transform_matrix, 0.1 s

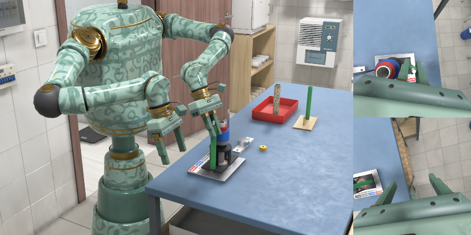R 454 -334 183, 30 1 -96, 0 -100 -1, 85. L 478 -105 168, 46 -14 -87, -28 -96 0, 17. Base. Camera 1056 -1315 753, -48 80 -37, 86 51 -2
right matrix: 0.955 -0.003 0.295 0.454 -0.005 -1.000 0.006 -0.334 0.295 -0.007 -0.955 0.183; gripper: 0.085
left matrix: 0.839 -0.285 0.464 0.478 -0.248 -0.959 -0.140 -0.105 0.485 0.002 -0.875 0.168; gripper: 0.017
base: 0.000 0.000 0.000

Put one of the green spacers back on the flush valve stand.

left matrix: 0.839 -0.285 0.464 0.478 -0.248 -0.959 -0.140 -0.105 0.485 0.002 -0.875 0.169; gripper: 0.034
